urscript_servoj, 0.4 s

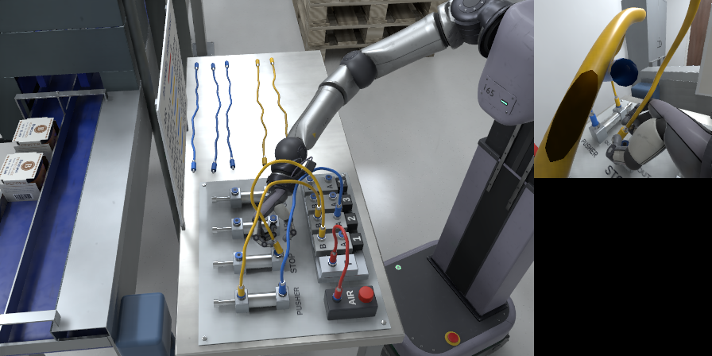R joints 52 29 116 69 89 22 -145, 634 25 79, 2 85 -53, 100 -2 0, 11, tips 15 23 91, 14 56 92, 5 37 62, -8 33 56. Torso joints 845. Base. Camera 897 544 893, -29 -62 -73, -91 42 -1
servoj([0.9096, 0.5037, 2.0293, 1.2100, 1.5478, 0.3831, -2.5354])
rq_move(221)
set_thumb([0.015, 0.023, 0.091])
set_index([0.014, 0.056, 0.092])
set_middle([0.005, 0.037, 0.062])
set_ring([-0.008, 0.033, 0.056])
set_torso([0.845])
set_base([0.000, 0.000, 0.0000])

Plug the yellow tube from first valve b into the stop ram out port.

servoj([0.8850, 0.4755, 2.0663, 1.1450, 1.6295, 0.3952, -2.6655])
rq_move(219)
set_thumb([0.015, 0.022, 0.091])
set_index([0.014, 0.056, 0.091])
set_middle([0.005, 0.037, 0.063])
